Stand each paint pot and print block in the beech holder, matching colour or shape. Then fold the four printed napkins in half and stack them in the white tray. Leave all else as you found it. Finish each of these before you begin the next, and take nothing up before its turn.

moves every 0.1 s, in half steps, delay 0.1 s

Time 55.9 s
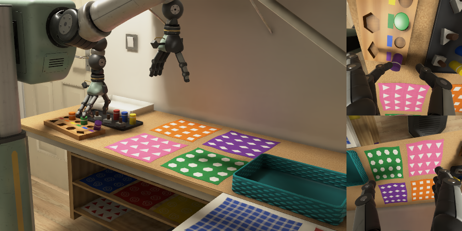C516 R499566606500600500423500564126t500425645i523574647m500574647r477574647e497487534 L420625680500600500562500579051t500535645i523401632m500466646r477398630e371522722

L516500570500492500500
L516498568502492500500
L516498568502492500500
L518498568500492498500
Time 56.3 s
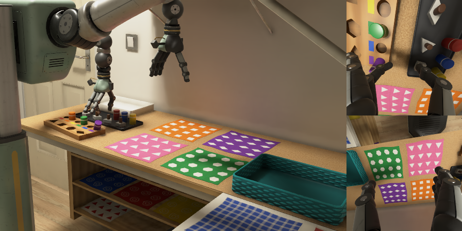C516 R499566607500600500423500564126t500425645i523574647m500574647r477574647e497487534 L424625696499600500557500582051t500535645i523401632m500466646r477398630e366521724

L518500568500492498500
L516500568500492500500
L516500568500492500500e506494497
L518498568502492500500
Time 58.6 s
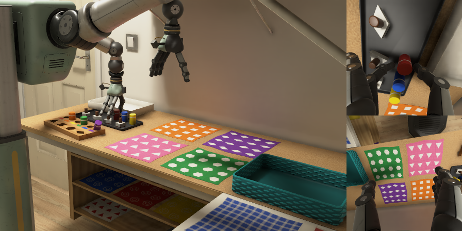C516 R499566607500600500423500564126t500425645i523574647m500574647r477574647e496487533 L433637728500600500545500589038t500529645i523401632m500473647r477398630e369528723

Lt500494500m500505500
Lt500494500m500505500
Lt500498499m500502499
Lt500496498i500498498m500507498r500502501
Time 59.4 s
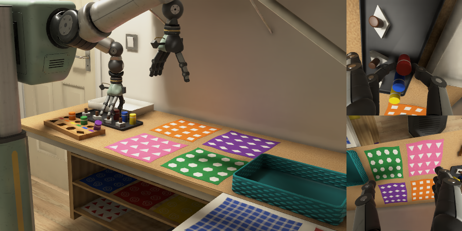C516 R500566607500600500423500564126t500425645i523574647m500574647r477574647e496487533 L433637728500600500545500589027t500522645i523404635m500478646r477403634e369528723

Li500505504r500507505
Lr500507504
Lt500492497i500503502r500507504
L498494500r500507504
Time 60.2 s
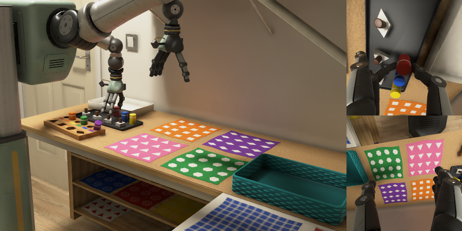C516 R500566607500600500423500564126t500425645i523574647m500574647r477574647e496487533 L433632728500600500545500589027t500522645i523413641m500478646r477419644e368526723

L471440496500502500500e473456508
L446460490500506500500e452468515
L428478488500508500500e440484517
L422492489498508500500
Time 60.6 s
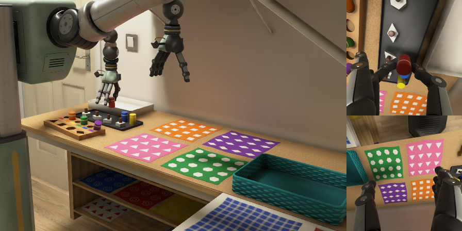C516 R500566607500600500423500564126t500425645i523574647m500574647r477574647e497487533 L425620727500600501548499588027t500522645i523413642m500478646r477421645e360517726

L422500489498508500500
L422498489500510500500
L421498487500510500500
L421498487500508500500
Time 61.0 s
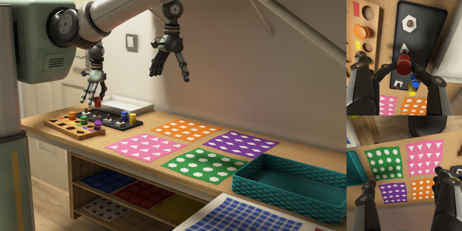C516 R499566607500600500423500564126t500425645i523574647m500574647r477574647e497487533 L408620724500600500554500584027t500522645i523413642m500478646r477421645e344516729

L421500487500508502500
L423500487500508502500
L421498487500510500500e430496494
L421500487498510500500
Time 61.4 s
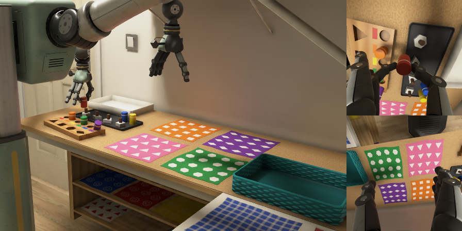C516 R499566607500600500423500564126t500425645i523574647m500574647r477574647e497487533 L391620721500600500559500581027t500522645i523413642m500478646r477421645e328516729

L425504487498508500500
L429514484500508500500
L449530485
L470546486
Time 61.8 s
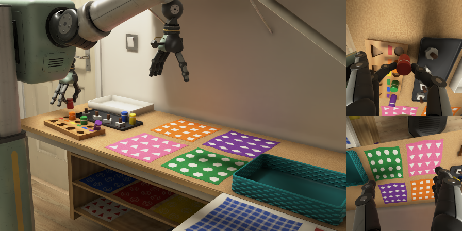C516 R499566607500600500423500564126t500425645i523574647m500574647r477574647e497487534 L376623718500600500564500577027t500522645i523413642m500478646r477421645e312517726

L486542490
L495528493
L497514494
hold
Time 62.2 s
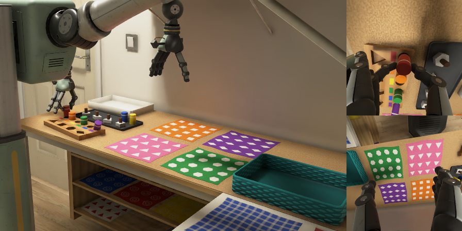C516 R499566607500600500423500564126t500425645i523574647m500574647r477574647e497487534 L373631716500600500564500577027t500522645i523413642m500478646r477421645e310522726

hold
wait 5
L500498498
hold
L500498498
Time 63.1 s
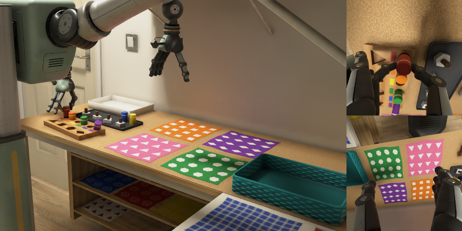C516 R499566607500600500423500564126t500425645i523574647m500574647r477574647e497487534 L373631716500600500564500577027t500522645i523413642m500478646r477421645e310522726

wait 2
L498500498498500502500
L498504498
L500504500498500502500
L500502500
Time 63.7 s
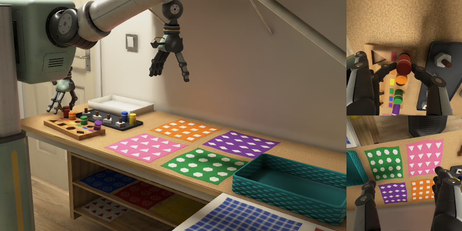C516 R499566607500600500423500564126t500425645i523574647m500574647r477574647e497487534 L373631716499600499564501577027t500522645i523413642m500478646r477421645e311522727

hold
hold
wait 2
L498500500
L498502500
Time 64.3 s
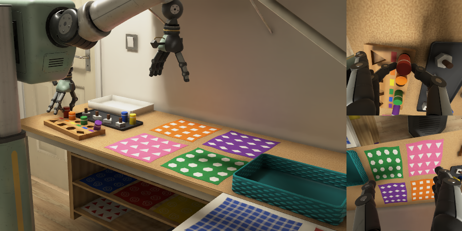C516 R499566607500600500423500564126t500425645i523574647m500574647r477574647e497487534 L373632716498600499564502577027t500522645i523413642m500478646r477421645e312522727

hold
L498502498
L498504498
L500506498
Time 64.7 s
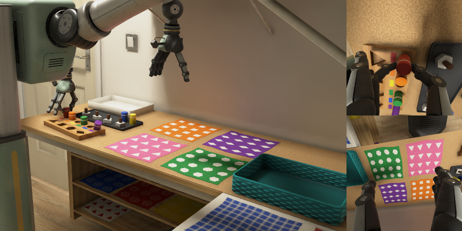C516 R499566607500600500423500564126t500425645i523574647m500574647r477574647e497487534 L373633716498600499564502577027t500522645i523413642m500478646r477421645e312523727

L500506498
L498508498
L498508498
L498508498
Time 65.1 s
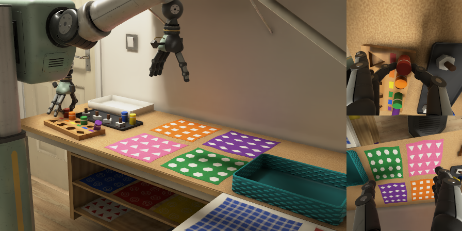C516 R499566607500600500423500564126t500425645i523574647m500574647r477574647e497487534 L373635716498600499564502577027t500522645i523413642m500478646r477421645e313523727

L500508500
hold
hold
L498500498
hold
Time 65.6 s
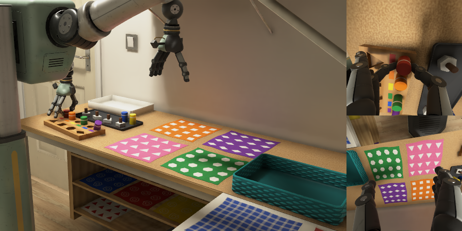C516 R499566607500600500423500564126t500425645i523574647m500574647r477574647e497487534 L373636716498600499564502577027t500522645i523413642m500478646r477421645e313524727

Lt500494499m500511497r500501500
Lt500498499i500499500m500504499r500501500
Lt500501500m500499500r500499500
Lr500499500
Lm500499500
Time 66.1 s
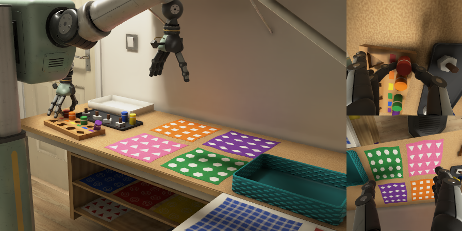C516 R499566607500600500423500564126t500425645i523574647m500574647r477574647e497487534 L373636716498600499564502577030t500524645i523413641m500476647r477420645e313524727

Lt500501500i500502501m500499500
Lt500503500m500497500
Lt500508500i500495497m500494500r500493496
Lt500511500i500489492m500491500r500487493
Li500489492r500486492
Li500495496r500489492
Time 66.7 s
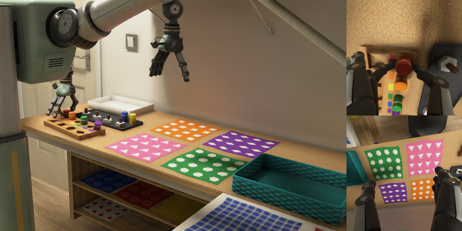C516 R499566607500600500423500564126t500425645i523574647m500574647r477574647e497487534 L373636716498600499564502577042t500530645i523408638m500471647r477414642e313524727

Li500495496
Lr500493494
Lr500493494
Li500496497
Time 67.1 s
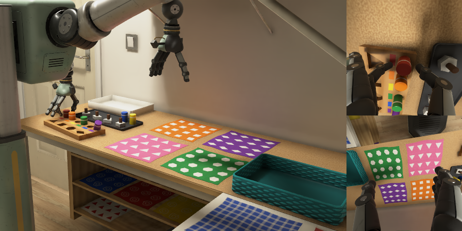C516 R499566607500600500423500564126t500425645i523574647m500574647r477574647e497487534 L373636716498600499564502577051t500535645i523405636m500466647r477403634e313524727

hold
Li500496497
Li500496496r500499499
Li500496496
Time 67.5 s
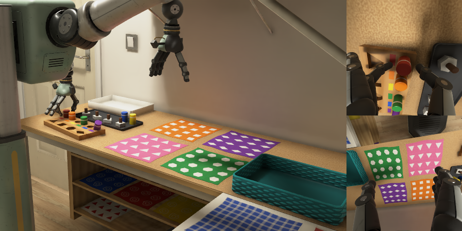C516 R499566607500600500423500564126t500425645i523574647m500574647r477574647e497487534 L373636716498600499564502577051t500535645i523402633m500466647r477398629e313524727

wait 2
L498480498
L500462498
L507448491502500502500
L517444479505502503500
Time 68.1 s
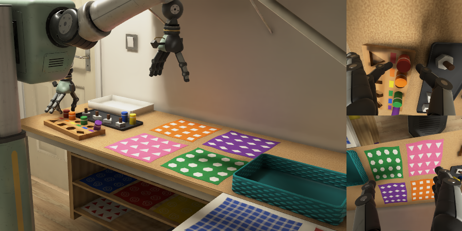C516 R499566607500600500423500564126t500425645i523574647m500574647r477574647e497487534 L373632716498600499564502577051t500535645i523402633m500466647r477398629e312523727

L533462463507504505500
L545484449511506508500
L551498444512506510500
L552500442511506508500e630488503
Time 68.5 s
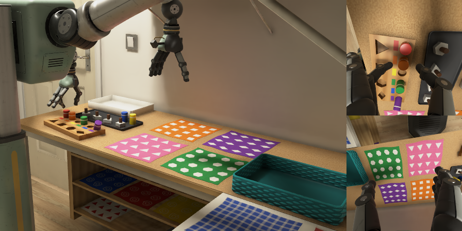C516 R499565607500600500423500564126t500425645i523574647m500574647r477574647e497487534 L380624709494600505566500575051t500535645i523402633m500466647r477398629e324519729

L552498442511506506500e640478488
L552496442513506508500e644476477
L548498443511504508500e646470459
L550498442511504508500e640472447
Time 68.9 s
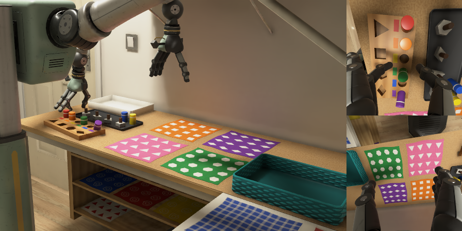C516 R499566607500600500423500564126t500425645i523574647m500574647r477574647e497487534 L392624697488598514569498572051t500535645i523402633m500466647r477398629e354515727

L551498444511506508500e632474434
L551498444511506508500e619480428
L551498444511506506500e611478415
L549500444511506506500e600480411
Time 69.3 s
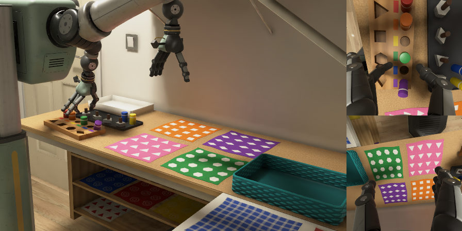C516 R500566607500600500423500564126t500425645i523574647m500574647r477574647e497487534 L404624685482596523572496569051t500535645i523402633m500466647r477398629e383509714

L549498446513506508500e591484404
L549502444511506508500e582496399
L547510449511506508500e568512409
L542520458511504506500
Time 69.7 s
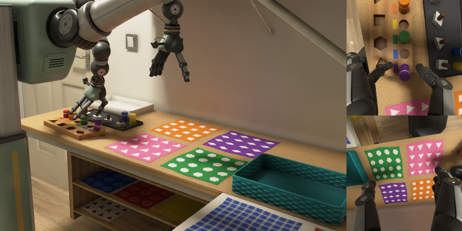C516 R500566607500600500423500564126t500425645i523574647m500574647r477574647e497487534 L416624673478592533575495566051t500535645i523402633m500466647r477398629e404506693

L521536481507502503500
L502548502e513548490
L495544511e503542506
L493530509e499530508
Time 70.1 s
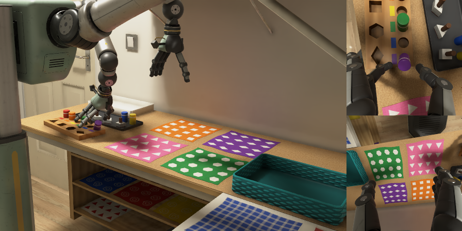C516 R500566606500600500423500564126t500425645i523574647m500574647r477574647e497487534 L422631668475589538577494564051t500535645i523402633m500466647r477398629e412514682

L496514503e500514502
hold
hold
L496498501
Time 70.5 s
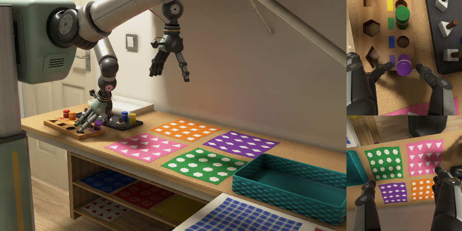C516 R499566607500600500423500564126t500425645i523574647m500574647r477574647e497487534 L421636669475589538577494564051t500535645i523402633m500466647r477398629e412518683

hold
hold
hold
hold
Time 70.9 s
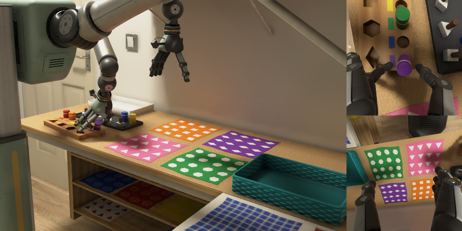C516 R499566607500600500423500564126t500425645i523574647m500574647r477574647e497487534 L421636669475589538577494564051t500535645i523402633m500466647r477398629e412518683

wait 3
L496498501t500497500i500495496m500504500
L496498499t500495500m500505500
Lm500505500
Lt500495500m500505500
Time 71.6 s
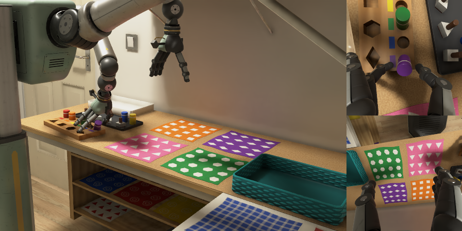C516 R500566607500600500423500564126t500425645i523574647m500574647r477574647e497487534 L421636669475589538577494564047t500534645i523400632m500469647r477398629e412518683

Lt500495500m500505500
Lt500495500m500505500
Lt500495500m500505500
Lt500495500m500505500
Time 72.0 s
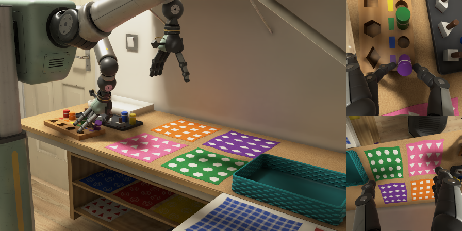C516 R500566607500600500423500564126t500425645i523574647m500574647r477574647e497487534 L421636669475589538577494564036t500528645i523399630m500475647r477398629e412518683

Lt500495500m500505500
Lt500499500m500502500
Lt500497499m500505498r500501501
Lt500494498i500502502m500510496r500503503
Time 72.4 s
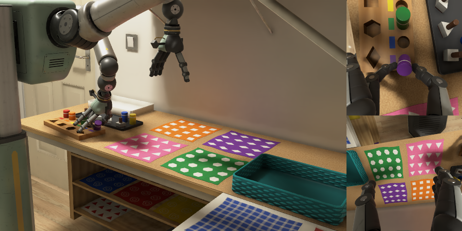C516 R500566607500600500423500564126t500425645i523574647m500574647r477574647e497487534 L421636669475589538577494564029t500525645i523398630m500478647r477398629e412518683

Lt500491497i500506505m500514495r500506505
Li500508507m500513496r500506505
Li500508506r500506505
Li500507505r500506505
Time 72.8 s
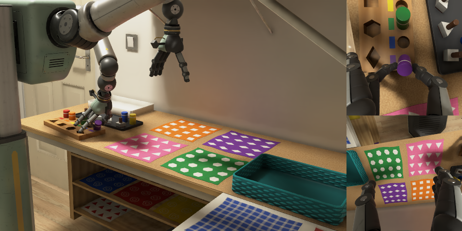C516 R500566607500600500423500564126t500425645i523574647m500574647r477574647e497487534 L421636669475589538577494564027t500524645i523403634m500479646r477402633e412518683

Lr500507505
Lr500507504
Li500499499r500507504
Lr500507504
